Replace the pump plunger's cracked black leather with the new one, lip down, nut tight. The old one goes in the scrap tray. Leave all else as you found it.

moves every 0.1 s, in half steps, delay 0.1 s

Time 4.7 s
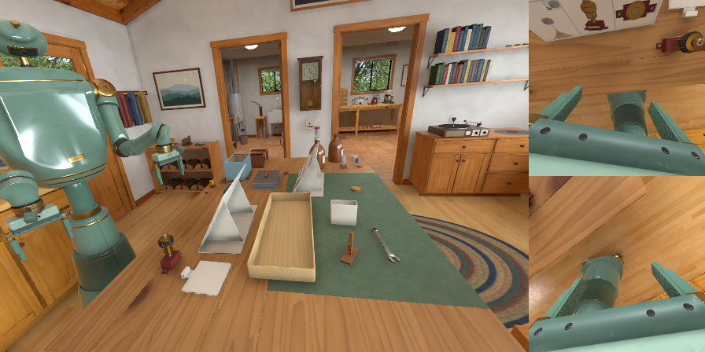C521 R317610396500600500450500413110e250535379 L387592487500600500450500413110e323557516

hold
L501496498
L509486488497500497500
L521468472495502492500e518492498
L532448454490504486500e530486499
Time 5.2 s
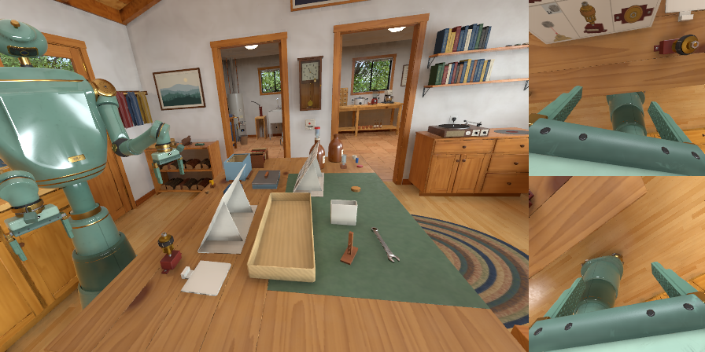C521 R317610396500600500450500413110e250535379 L390588484503600498450500414110e325556515

L540426438488506481500e540478496
L543404424485508477500e551468496
L541386413482510474500e560460495
L535370406480512473500e566450495
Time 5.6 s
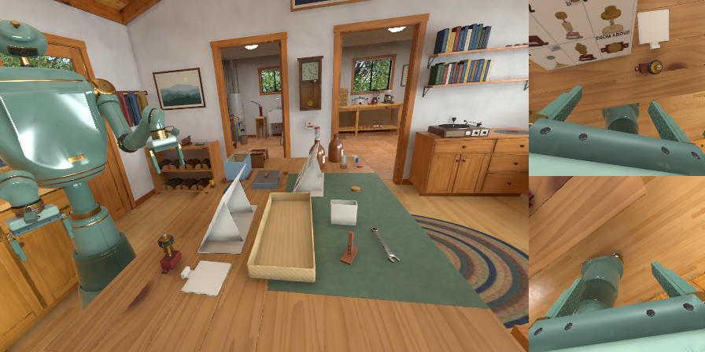C521 R317610396500600500450500413110e250535379 L398568467520597487445500417110e336549513

L525358405480514473500e572440497
L511354408481514471500e575428500
L496356415484514475500e573418504
L485364426488514476500e573406506
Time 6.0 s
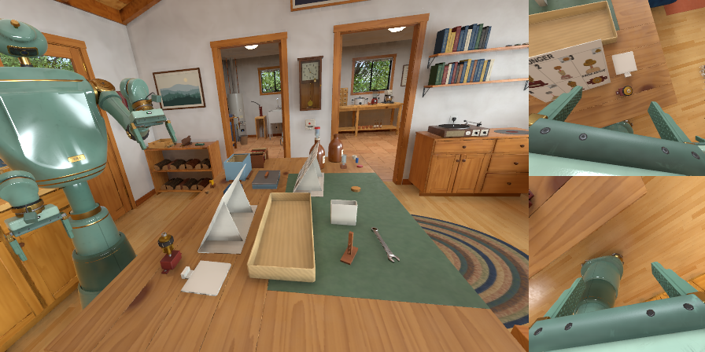C521 R317610396500600500450500413110e250535379 L401537447537589472437501423110e352533512

L477378442493510480500e568400513
L474396460497506484500e563390519
L479414482500500487500e555382525
L488428504504494491500e545378534
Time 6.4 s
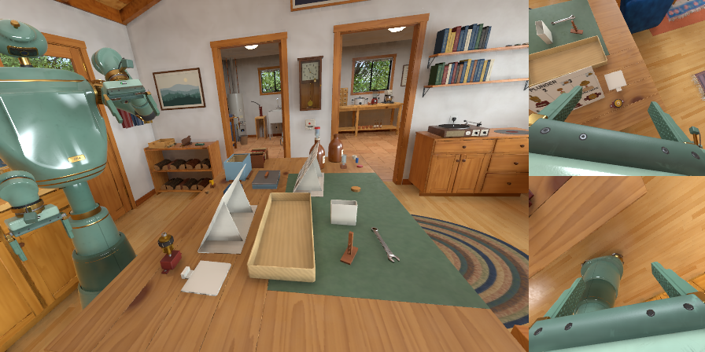C521 R317610396500600500450500413110e250535379 L396514438547582469435509425110e366509515

R499498502 L497442525506486496500e534378540
Re498500499 L509452544507476498500e522380543
L520458561506470500500e512384547
L528460574505464504500e502388552
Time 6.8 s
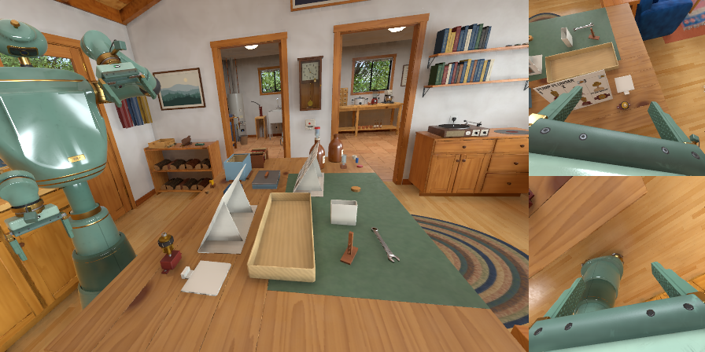C521 R317610396500600500450500413110e250535379 L398503447555582482449515415110e372483525

L532460587502458507500e493396557
L533462594498454506500e487408557
L529462594495454507500e482420555
L524464590493456508500e478430554
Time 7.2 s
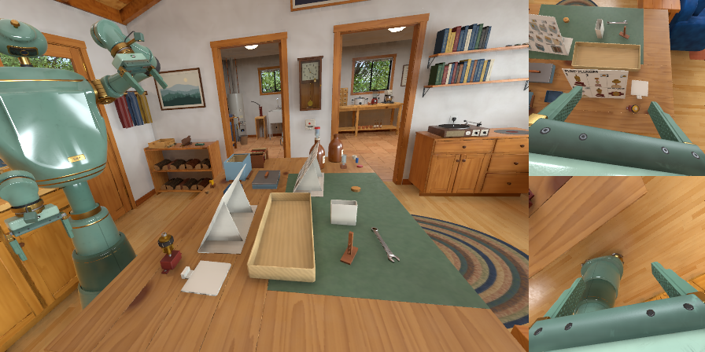C521 R317610396500600500450500413110e250535379 L406494467554584499480512403110e369462538

L522468585491458507500e477440549
L516470577491460507500e478452543
L511474566492466505500e478462537
L508480554492472505500e482470532
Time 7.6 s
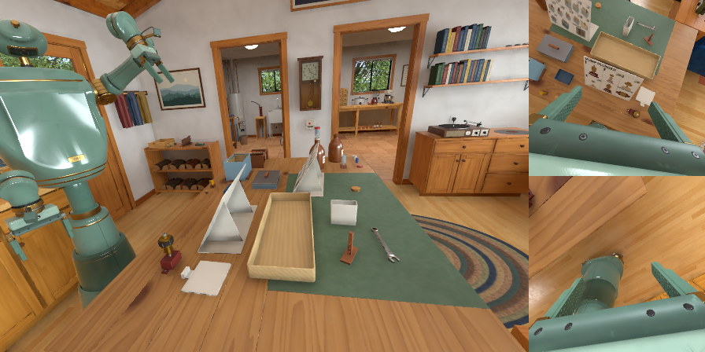C521 R317610396500600500450500413110e250535379 L410488484549587508510504401110e365451548

L504484540492478504500e486478525
L501490526495486502500e490486515
L500496513497492501500
hold
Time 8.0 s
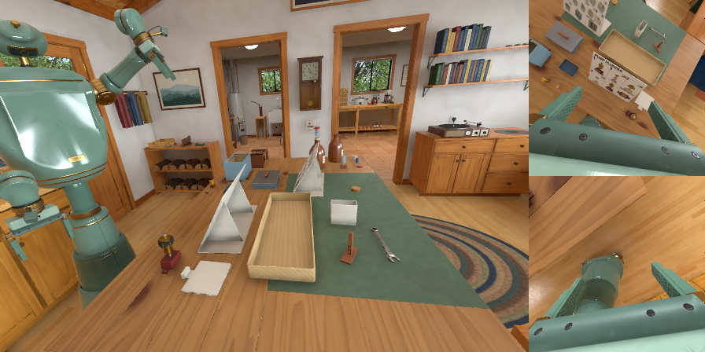C521 R317610396500600500450500413110e250535379 L411486490546588510522499402110e362448552

hold
hold
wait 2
L499500502
L499504502
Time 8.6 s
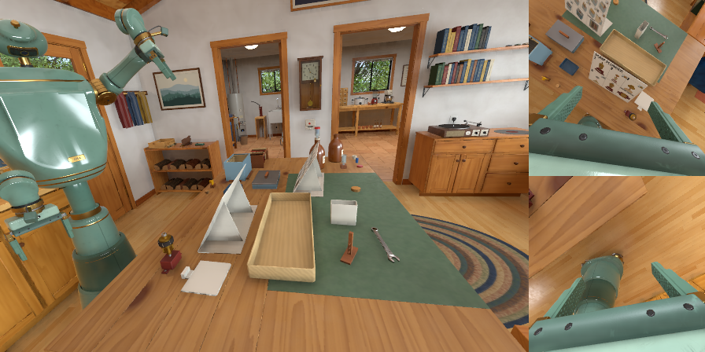C521 R317610396500600500450500413110e250535379 L411486490546588510522500402110e362448552

Re499504497 L500506500e498504499
L500508500e499508497
Re498506495 L498510499e498510499
Re498506493 L498512499e498512499
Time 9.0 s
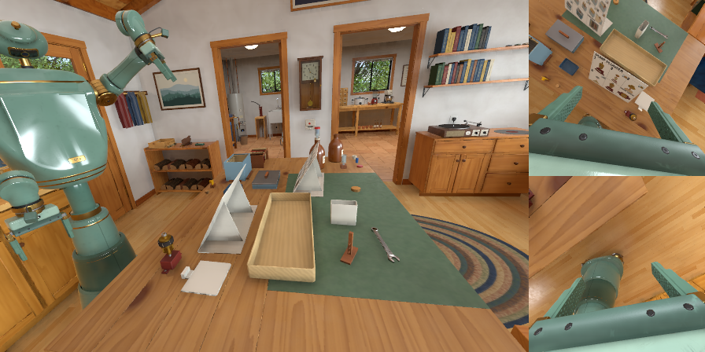C521 R317610396500600500450500413110e250536378 L411488490546588510522500402110e362449552

R498498499e498508493 L499514502e498514499
Re498510493 L499516502e500516500
Re500512494 L498518499e500518500
Re500514494 L500522500e500520500
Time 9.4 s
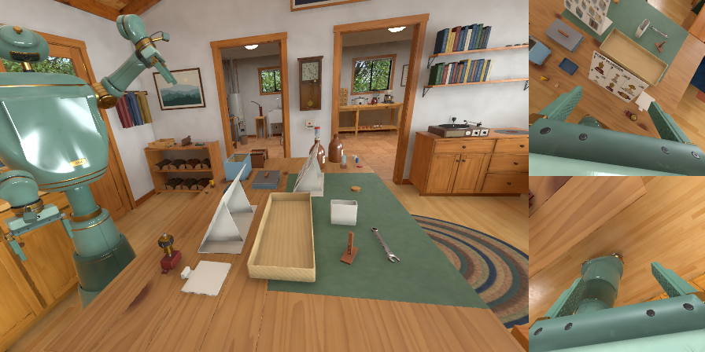C521 R317610396500600500450500413110e249538377 L411491490546588510522500402110e362453552

Re498514493 L500524500e500522500
R500498500e499514491 L499526502e500526500
Re502516490 L499528502e500528500
Re502518490 L499530502e500530500
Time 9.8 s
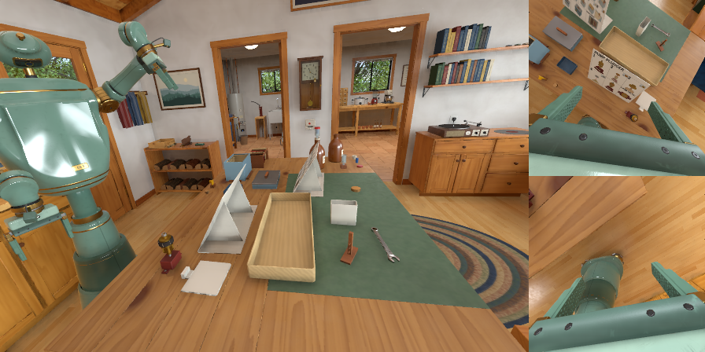C521 R317610396500600500450500413110e249542375 L411497490546588510522500402110e362459552

Re501518492 L498530499e500530500
R500498500e502518490 L498532499e501532498
Re502518490 L500534500e500534500
Re502520490 L499536502e502536501
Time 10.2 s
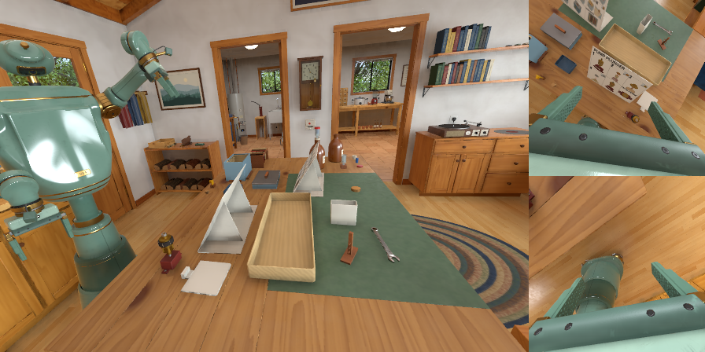C521 R317610396500600500450500413110e249546372 L411505490546588510522500402110e362466552

Re502520490 L499536502e502536501
Re502520488 L500538500e503536499
Re504520489 L500540500e503538499
Re504522489 L498542499e502538501
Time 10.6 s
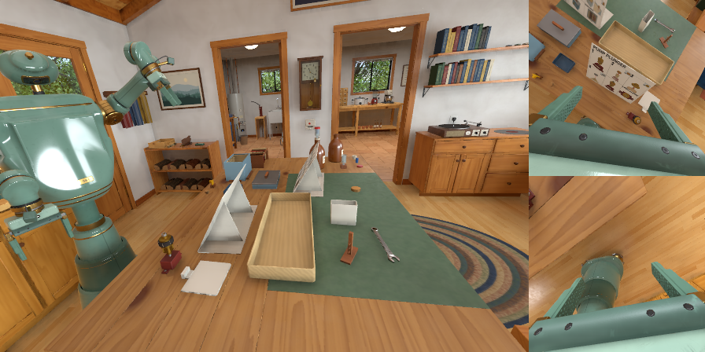C521 R317610396500600500450500413110e250551370 L411513490546588510522500402110e363474552

Re504522489 L499542502e504540501
Re504520489 L499542502e504540501
Re506520489 L500544500e504540500
Re506520489 L500546500e504540500
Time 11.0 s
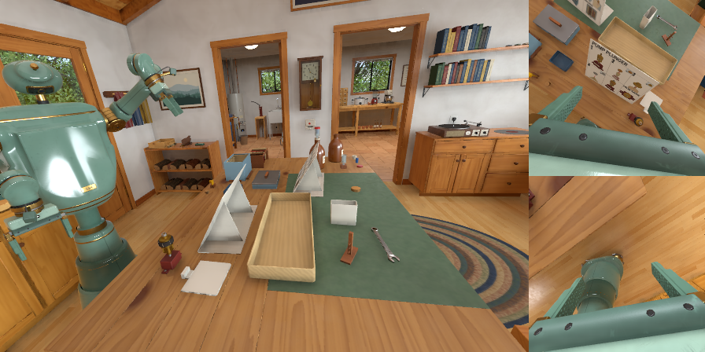C521 R317610396500600500450500413110e251555368 L411523490546588510522500402110e364483553

Re506520489 L499546502e504540501
Re506520489 L497542501e504540501
Re508518490 L498540499e504540500
Re508518490 L500538500502500501500e504538500
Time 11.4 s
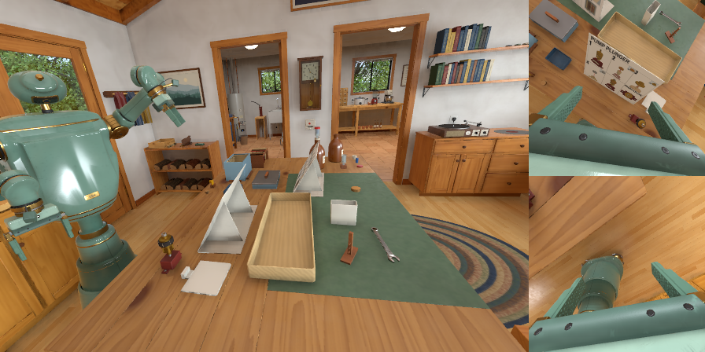C521 R317610396500600500450500413110e252560365 L411533490546588510522500402110e365492553

Re508518490 L500538500e504536500
Re508518490 L500538500e504536501
Re508518490 L499538502e503536503
Re508516490 L497540501e505538504
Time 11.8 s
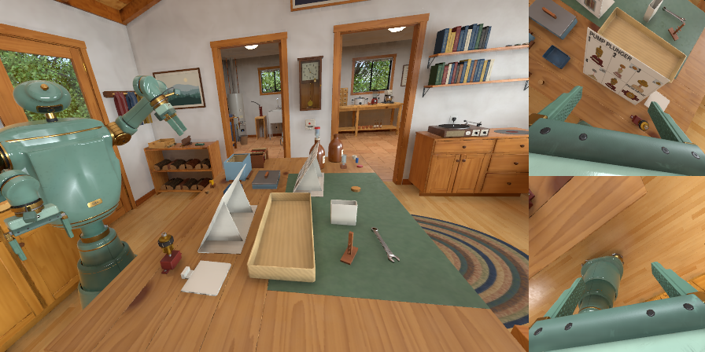C521 R317610396500600500450500413110e253564363 L411542490546588511522500402110e366500553

Re510516491 L498538499e506536502
Re510516491 L500538500e506536502
Re510516491 L500538500e506536502
Re510516491 L499536502e506536502
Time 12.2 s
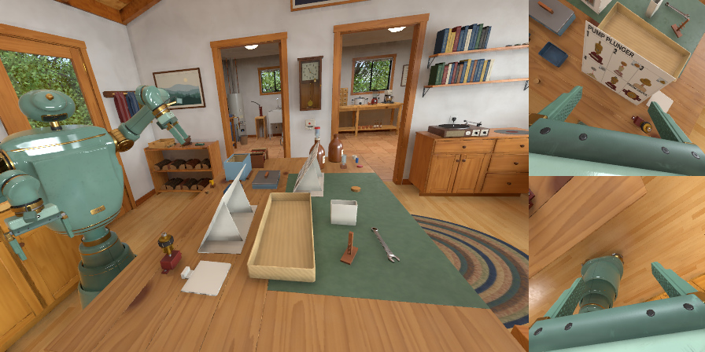C521 R317610396500600500450500413110e255567361 L411551490546588511522500402110e367508553

Re510516491 L499536502e505536504
Re510516491 L500540500e506536502
Re510514491 L500540500e506536502
Re510514491 L500538500e506536502
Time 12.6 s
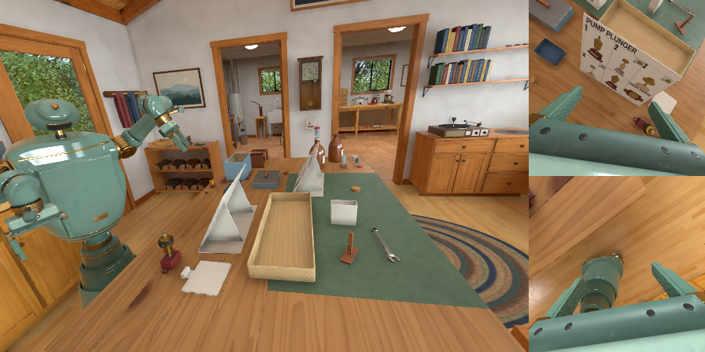C521 R317610396500600500450500413110e257571359 L411560490546588511522500402110e368516554

Re510516491 L497536501e506536502
Re511516493 L497536501e506536502
Re509514493 L500536500e506534502
Re509512493 L500534500e506532502
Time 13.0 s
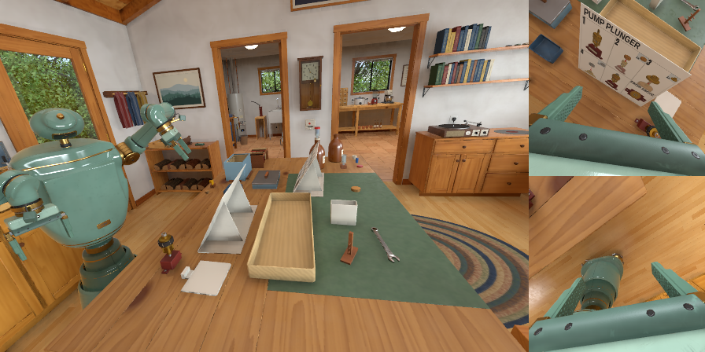C521 R317610396500600500450500413110e259574357 L411568490546588511522500402110e369524554

Re509512493 L499532502e504532501
R498500499e511514493 L499530502e504534501
Re510514495 L498528499e504530501
R500500500e508510495 L498526499e504526501
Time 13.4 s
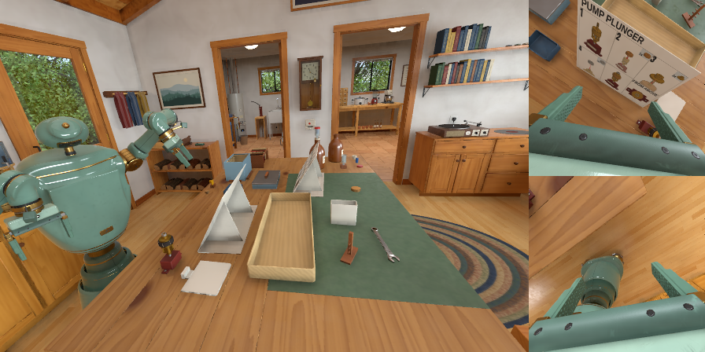C521 R317610396500600500450500413110e261577355 L411576490546588511522500402110e370531555

Re508508496 L497524501e504522501
R500502500e508508496 L499524502e504520501
Re507508498 L500522500e504518501
Re505508498 L498518499e502516501
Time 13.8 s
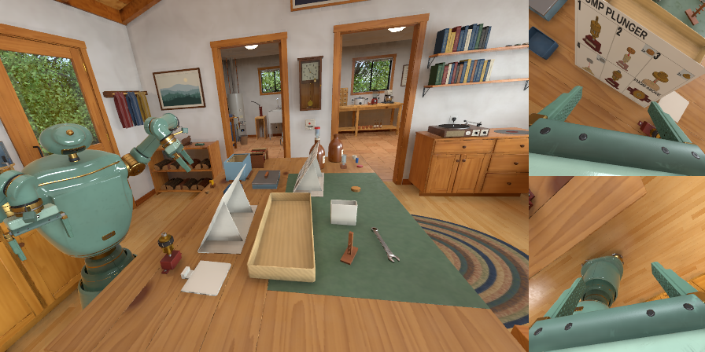C521 R317610396500600500450500413110e263579355 L411581490546588511522500402110e371536555

Re505506498 L497516501e501514503
Re505504498 L499514502e501514503
L499512502e499510502
L497510501
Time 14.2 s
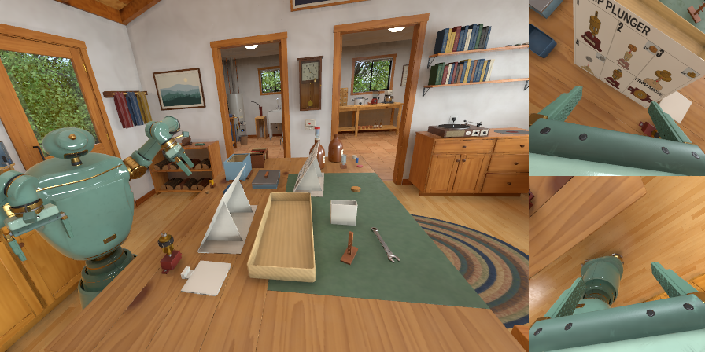C521 R317610396500600500450500413110e263580354 L411584490546588511522500402110e371539555

L498506499
R497502501e500496500 Le500504500
L499504502
R500500500
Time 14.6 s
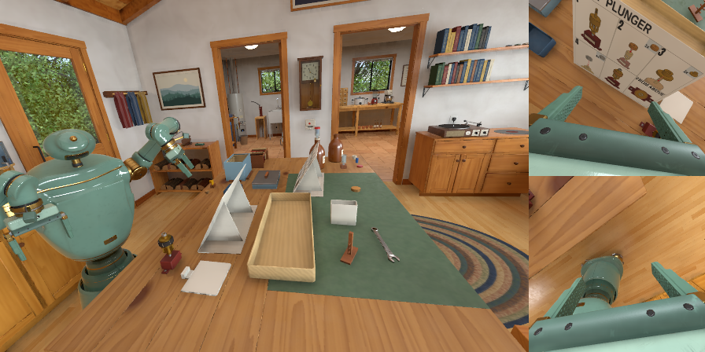C521 R317611396500600500450500413110e263579354 L411586490546588511522500402110e371540555

hold
hold
hold
L500500500
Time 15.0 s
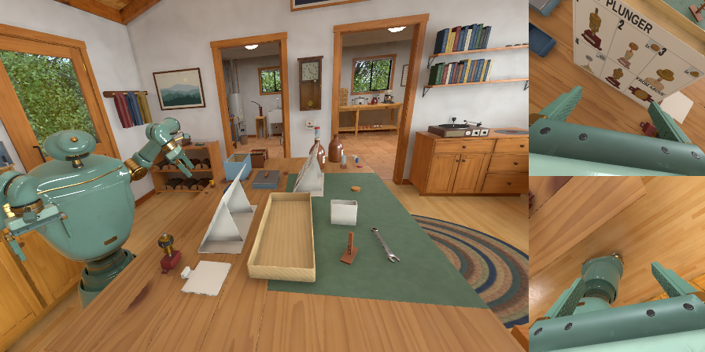C521 R317610396500600500450500413110e263579354 L411586490546588511522500402110e371540555

R501500503
R507498505502502501500
R521496508503504503500
R538496512507506505500
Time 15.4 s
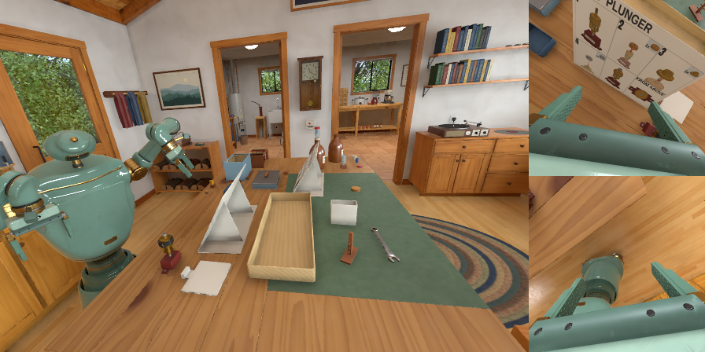C521 R319610396500600501449501414110e266578355 L411586490546588511522500402110e371539555

R554496520508508507500e553488511
R569496526510512508500e569480522
R582496533509516510500e579476529
R592498539509520510500e588476539
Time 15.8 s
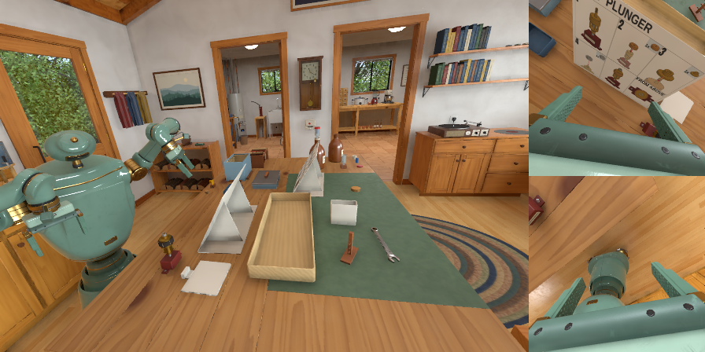C521 R332609401494599508443503418110e281574359 L411586490546588511522500402110e371539555

R601504544507522509500e592476550
R606508548504524508500e593474560
R607510551500528506500e593476571
R607512551495528502500e585482577
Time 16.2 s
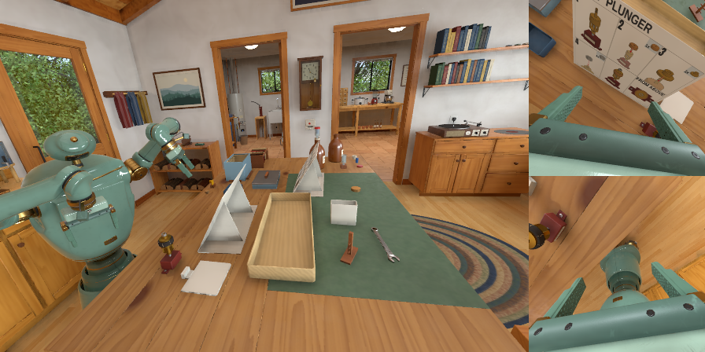C521 R355610410487598514429500429110e302569372 L411586490546588511522501402110e371539555

R604514547492528499500e577480584
R596512545489528496500e566482587
R588508544486526491500e558488586
R580504538487524489500e546490581
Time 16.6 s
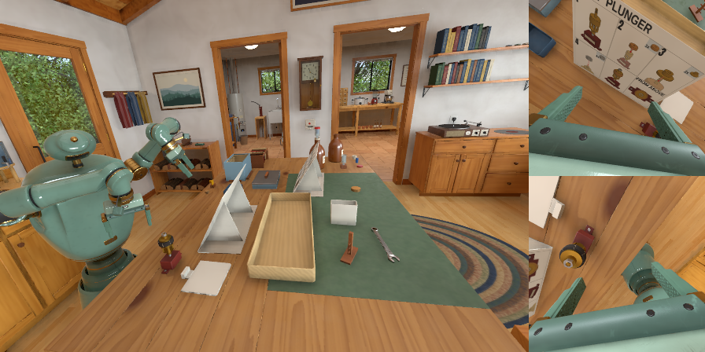C521 R377613420488599510416495446110e318565391 L411586490546588511522501402110e371539555

R568500534488520487500e537492573
R555496529490516488500e526494563
R543494522492512488500e517494551
R530496516493508491500
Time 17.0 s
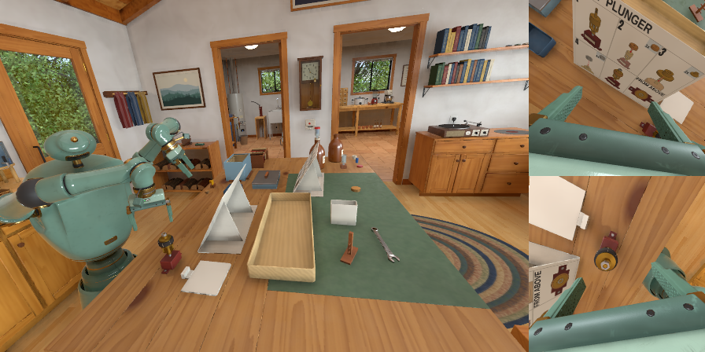C521 R392613427496600503409498459110e325564406 L411586490546588511522501402110e371540555

R516496508496506494500
R506498502
R500498500499500497500
hold
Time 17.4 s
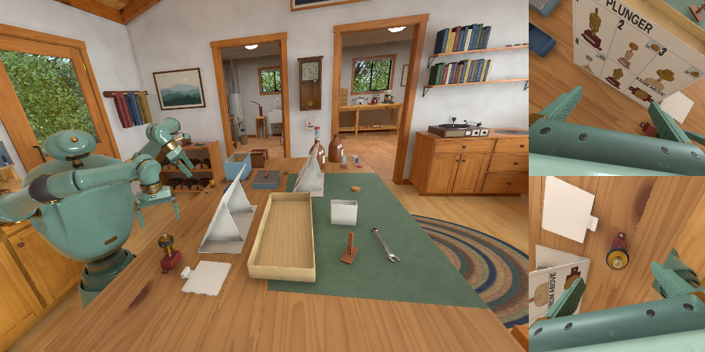C521 R395613428499600500407500462110e326564409 L411586490546588511522501402110e371539555

hold
hold
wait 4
R496528500500502500460e500518483
R493558502500504500460e500534470
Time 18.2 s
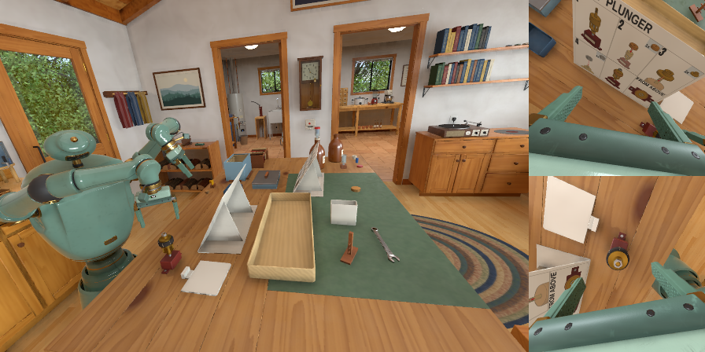C521 R395614428500600500407500462110e326565407 L411586490546588511522500402110e371540555

R495564502500504500460
R497552501500502500463
R497528501
R500508500
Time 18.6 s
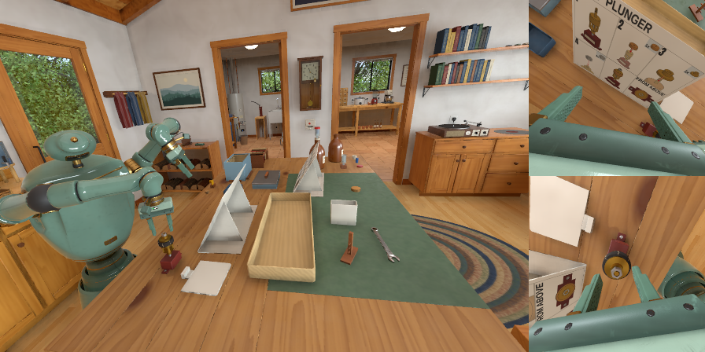C521 R394626429500600500407500464033e326571404 L411586490546588511522500402110e371540555

R500502500
hold
hold
R498498499500500500467
